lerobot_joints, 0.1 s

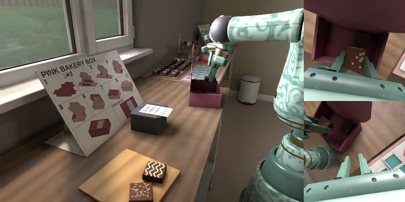R joints 60 63 -53 101 124 -93 -6, 480 -288 145, 6 46 -89, 90 -40 -15, 24. L joints 93 -11 -101 79 105 -102 140, 445 -113 112, 24 8 -97, 27 -96 -1, 49. Torso joints 318. Base. Camera 243 940 425, 42 -82 -39, -89 -46 0
{"right_j1.pos": 60.5, "right_j2.pos": 63.1, "right_j3.pos": -53.5, "right_j4.pos": 100.6, "right_j5.pos": 124.2, "right_j6.pos": -93.2, "right_j7.pos": -5.7, "right_grip.pos": 22, "left_j1.pos": 93.3, "left_j2.pos": -11.1, "left_j3.pos": -100.8, "left_j4.pos": 78.8, "left_j5.pos": 105.4, "left_j6.pos": -101.8, "left_j7.pos": 139.6, "left_grip.pos": 45, "t1.pos": 317.8, "forward.pos": 0.0, "left.pos": 0.0, "turn_left.pos": 0.0}

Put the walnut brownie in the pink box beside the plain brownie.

{"right_j1.pos": 60.5, "right_j2.pos": 63.1, "right_j3.pos": -53.5, "right_j4.pos": 100.6, "right_j5.pos": 124.2, "right_j6.pos": -93.2, "right_j7.pos": -5.7, "right_grip.pos": 22, "left_j1.pos": 92.6, "left_j2.pos": -15.1, "left_j3.pos": -100.1, "left_j4.pos": 72.2, "left_j5.pos": 104.8, "left_j6.pos": -101.2, "left_j7.pos": 137.8, "left_grip.pos": 44, "t1.pos": 317.9, "forward.pos": 0.1, "left.pos": 0.2, "turn_left.pos": 0.0}
